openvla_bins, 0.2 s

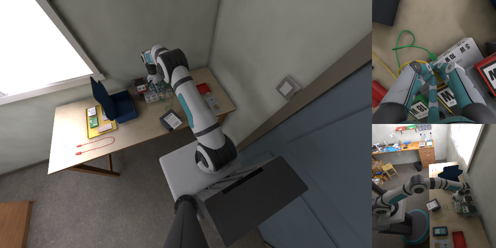R -219 -260 966, 5 60 80, -32 -75 58, 16, tips 0 -14 147, 13 -4 146, 11 12 147, -12 12 148, -13 -4 147. Base. Camera 1692, 0 -46 -89

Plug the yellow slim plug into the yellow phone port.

127 128 128 128 128 128 25 128 128 128 128 128 128 127 128 127 129 128 128 128 128 128 128 128 128
